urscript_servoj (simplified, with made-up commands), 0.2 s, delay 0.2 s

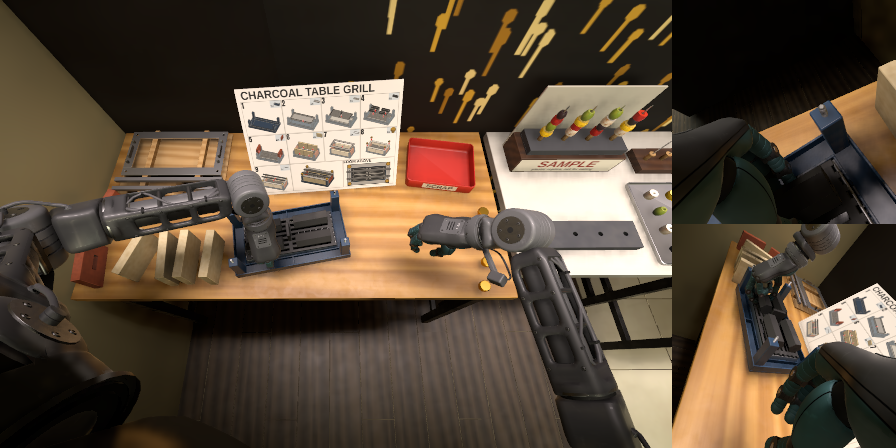R joints 47 20 -57 79 79 -72 -59, 515 3 163, 2 2 -100, -17 99 1, 20, tips 15 29 124, 24 65 125, 6 64 125, -10 40 66. L joints -2 60 -28 112 67 -80 -100, 322 341 66, 22 27 -94, 62 71 35, 29, tips 15 -23 125, 24 -66 126, 7 -68 125, -11 -43 56. Torso joints 724. Base. Head 35 66. Camera 208 34 825, 33 23 -91, 58 -81 0
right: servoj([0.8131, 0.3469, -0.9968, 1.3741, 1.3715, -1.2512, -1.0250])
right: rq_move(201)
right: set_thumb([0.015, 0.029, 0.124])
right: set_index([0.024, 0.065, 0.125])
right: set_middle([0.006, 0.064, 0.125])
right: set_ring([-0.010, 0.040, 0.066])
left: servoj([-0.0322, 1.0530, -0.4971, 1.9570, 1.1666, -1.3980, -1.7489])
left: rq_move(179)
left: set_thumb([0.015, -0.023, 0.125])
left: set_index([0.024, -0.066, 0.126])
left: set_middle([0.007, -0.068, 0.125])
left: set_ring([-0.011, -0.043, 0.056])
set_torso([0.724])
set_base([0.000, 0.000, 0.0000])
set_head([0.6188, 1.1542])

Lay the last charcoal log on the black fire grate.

right: rq_move(202)
right: set_thumb([0.016, 0.029, 0.125])
right: set_middle([0.005, 0.064, 0.125])
left: servoj([-0.1270, 0.9347, -0.3398, 1.9593, 1.0822, -1.5080, -1.7990])
left: rq_move(217)
left: set_thumb([0.017, -0.037, 0.122])
left: set_index([0.023, -0.057, 0.124])
left: set_middle([0.007, -0.063, 0.124])
set_base([0.000, 0.000, 0.0004])
